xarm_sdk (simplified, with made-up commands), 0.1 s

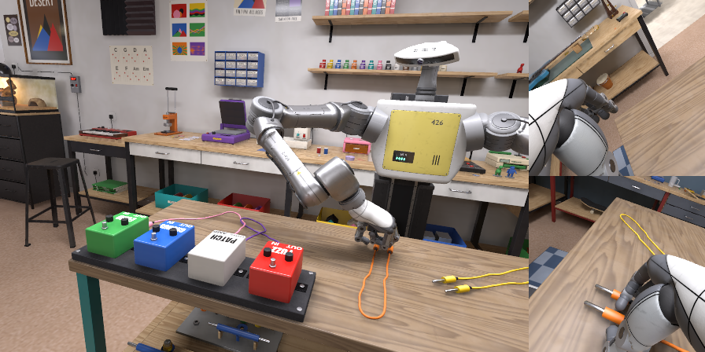R 505 -124 13, -30 3 -95, 10 100 0, 12, tips 16 31 122, 18 71 124, 6 47 80, -11 44 71. L 559 377 286, 0 0 -100, -100 0 0, 104, tips 9 10 133, 25 -112 135, 6 -113 135, -11 -113 131. Base. Camera 1285 -189 382, -92 -30 -26, -32 95 5
right.set_servo_cartesian([504.8, -124.5, 12.8, 179.8, -17.6, 174.5])
right.set_gripper_position(95)
right.move_thumb(16.4, 30.9, 122.4)
right.move_index(17.7, 70.7, 124.0)
right.move_middle(6.3, 46.6, 80.0)
right.move_ring(-10.9, 43.6, 70.9)
left.set_servo_cartesian([559.2, 377.4, 286.5, 180.0, 0.1, -90.0])
left.set_gripper_position(850)
left.move_thumb(8.8, 9.9, 133.1)
left.move_index(24.9, -112.5, 134.8)
left.move_middle(6.5, -112.6, 135.3)
left.move_ring(-11.4, -113.3, 131.3)
base.move(0.0, 0.0, 0.0)

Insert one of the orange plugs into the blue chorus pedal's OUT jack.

right.set_servo_cartesian([504.8, -129.4, 9.4, 179.8, -17.7, 176.5])
right.set_gripper_position(93)
right.move_thumb(16.7, 30.7, 122.4)
right.move_index(17.4, 70.4, 123.9)
right.move_middle(6.2, 46.7, 80.1)
right.move_ring(-10.9, 43.5, 70.2)
left.set_servo_cartesian([559.0, 377.6, 286.6, 180.0, 0.0, -90.0])
base.move(0.2, 0.0, 0.0)
